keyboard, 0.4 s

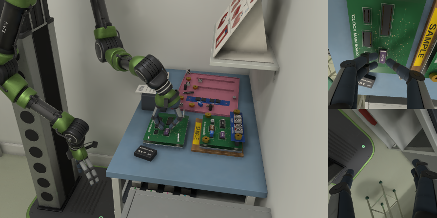R -307 901 972, 23 96 -17, 60 -28 -75, 126, tips 0 -75 146, 12 74 147, -12 74 147. L 20 645 968, -1 100 0, 99 1 -17, 17, tips 0 17 143, 12 -18 145, -12 -17 145. Base. Camera 1503, 1 51 86, 100 -2 0

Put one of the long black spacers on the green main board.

L> z4 thumb 0 8 4 index 0 -5 2 middle 0 -6 2
